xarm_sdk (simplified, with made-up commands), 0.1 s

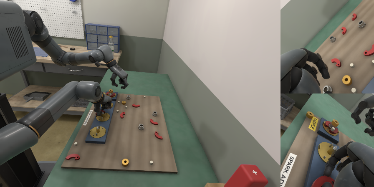R 426 70 38, 2 1 -100, 32 95 1, 3, tips 17 31 108, 25 56 109, 6 45 64, -14 43 56. L 501 233 108, 0 0 -100, -96 29 0, 12, tips 17 -26 107, 26 -66 109, 6 -44 74, -13 -41 66. Base. Camera 558 -513 512, 8 86 -51, 99 -4 10
right.set_servo_cartesian([426.1, 70.2, 38.4, 179.2, 1.0, 161.5])
right.set_gripper_position(30)
right.move_thumb(17.3, 30.8, 107.5)
right.move_index(24.8, 56.4, 109.4)
right.move_middle(5.6, 45.0, 63.6)
right.move_ring(-13.5, 42.5, 56.5)
left.set_servo_cartesian([500.9, 232.7, 107.7, 179.9, -0.2, -106.9])
left.set_gripper_position(106)
left.move_thumb(17.4, -26.3, 107.3)
left.move_index(25.7, -66.1, 108.7)
left.move_middle(5.6, -43.5, 74.4)
left.move_ring(-13.1, -40.6, 66.3)
base.move(0.0, 0.0, 0.0)

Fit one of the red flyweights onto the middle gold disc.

right.set_servo_cartesian([426.3, 70.0, 38.5, 179.2, 1.0, 161.5])
right.set_gripper_position(33)
right.move_thumb(17.3, 29.8, 107.6)
right.move_middle(5.6, 45.0, 63.5)
right.move_ring(-13.4, 42.6, 56.4)
left.set_gripper_position(109)
left.move_thumb(17.0, -25.9, 107.6)
left.move_index(26.0, -65.5, 108.6)
left.move_middle(5.6, -43.6, 74.2)
left.move_ring(-13.3, -40.4, 65.8)
